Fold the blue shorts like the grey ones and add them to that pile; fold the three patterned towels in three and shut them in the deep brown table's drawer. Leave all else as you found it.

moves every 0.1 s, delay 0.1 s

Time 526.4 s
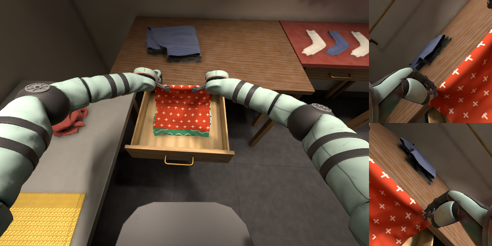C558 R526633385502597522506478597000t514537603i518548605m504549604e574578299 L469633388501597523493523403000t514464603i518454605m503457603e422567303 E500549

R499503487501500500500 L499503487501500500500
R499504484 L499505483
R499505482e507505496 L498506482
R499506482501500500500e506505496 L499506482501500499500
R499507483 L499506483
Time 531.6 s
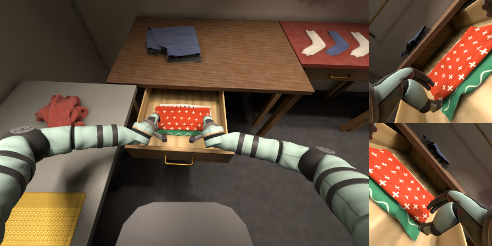C558 R523659343501598519506481598034t513516604i517563605m503562605e586599280 L466659347501598520494520402033t512484604i518437605m503438605e404585287 E500549

hold
L500497499
R500493499e502496504 L500493499
R500485498500499500500t500501500i500499500m500499500e505493505 L500488498
R501478497t500506499i500496499m500498499e508492503 L500481497
R501472494500498500500t500502500i500498500m500498500 L500475496
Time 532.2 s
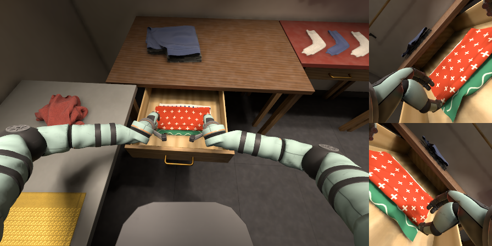C558 R523654343501598519505481598033t513516604i517562605m503562605e588597281 L466655346501598520494520402034t512484604i518437605m503438605e403584287 E500549

R501473491500497500500t500508499i500495499m500497499 L499474495e492485503
R501476489t500500501i500499500m500499500 L499474495m500499500
R501481488501498500500t500506499i500496499m500498499 L498476495
R501485486501496500500t501514496i500491498m500495499 L498477495t501501500i500499500
R502487483501495500500t499500500i500500501m500500501 L498477494501500500500
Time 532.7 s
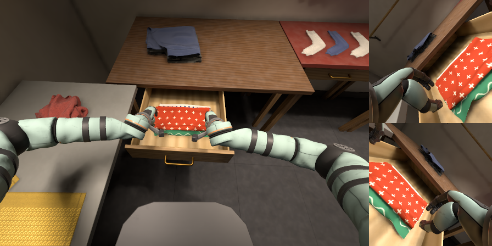C558 R524642338500598520501480598023t513523604i517557604m503559604e593594280 L465642344501598520493520402034t512484604i518437605m503437605e398577288 E500549

R502489478501495500500t500507499i500497500m500498500e512496495 L497477493t500502500i500498500m500499500
R503490474502495500500t499494502i500503501m500500501e513497493 L496478493502500500500
R503491472502495500500t500501500i500498500e513499490 L495479494t500502500i500498500m500498500
R503493471501495500500t501511497i500491498m500495499e513499488 L495480494502500500500
R504495471501495500500t500501501i500497501m500496500e512499488 L496480493t500502500m500498500
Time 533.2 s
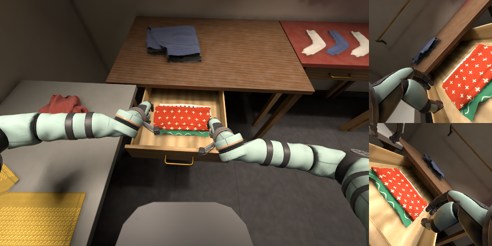C558 R525637325497597523491477597016t513527604i517554605m503557605e601593276 L463630341501597523493523403038t513486604i518435605m503435605e393571286 E500549

R504497472502495500500m500495500 L496479494502500500500i500499500
R503500472502494500500t500500501i500500501m500499500 L496479495502500500500t500502500i500498500m500498500e493488499
R503505471503494500500t500499501m500499500 L496480495502500500500m500499500e494487499
R504509471503494501500t500503499i500496499m500499500 L495480495502499500500t500502500i500498500m500498500
R504511473503494501500t501513495i500490496m500495498 L496480495502500500500m500499500
